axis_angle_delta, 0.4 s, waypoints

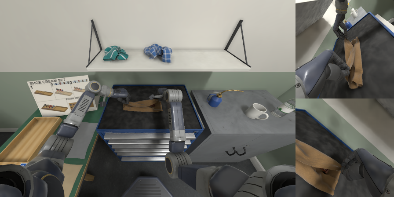R 611 -85 1030, 20 6 -98, 97 12 20, 0, tips 16 44 121, 20 58 125, 5 55 124, -12 53 122, -28 55 109. L 580 148 1032, 17 -19 -97, -30 92 -23, 0, tips 15 -39 125, 22 -50 125, 4 -49 125, -12 -47 122, -28 -49 109. Base. Head 0 46. Camera 115 1 1549, 70 0 -72, 0 -100 0

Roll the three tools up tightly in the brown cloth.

right position: 0.0 -0.2 0.3; rotation: 0.10 -0.93 -0.35 2.6; thumb: 0.0 0.8 -0.3; index: 0.0 -0.8 -0.3; middle: 0.0 -0.2 -0.1; ring: 0.0 0.0 0.0; little: 0.0 0.0 0.0
left position: 1.1 0.6 0.8; rotation: -0.70 -0.23 0.68 9.7; thumb: 0.2 -2.2 -0.8; index: -0.2 1.0 -0.4; middle: 0.0 0.5 -0.3; little: 0.0 0.0 0.0
base: 0.0 0.0 0.0
